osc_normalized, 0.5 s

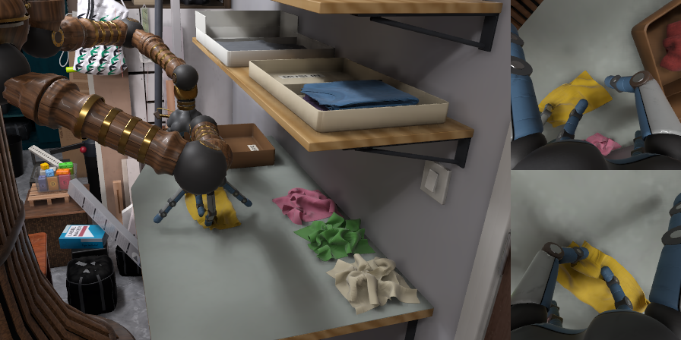R 525 8 819, 0 0 -100, -19 98 0, 39, tips 0 -32 179, 146 0 157, 0 27 179, -146 0 158. L 499 250 913, 0 -1 -100, -26 97 -1, 54, tips 0 36 179, 146 0 158, 0 -37 179, -146 0 157. Camera 379 -1275 1552, 21 89 -41, 98 -22 3

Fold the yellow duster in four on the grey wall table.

[0.000, -0.003, -0.002, 0.000, 0.000, 0.000, 1.00, 0.000, 0.153, -0.085, -0.077, 0.000, 0.059, -0.001, -0.186, -0.123, 0.084, 0.000, 0.067, 0.002, -0.001, 0.000, 0.000, 0.000, 0.000, 0.45, 0.000, 0.000, 0.000, 0.000, 0.000, 0.000, 0.000, 0.000, 0.000, 0.000, 0.000, 0.000]
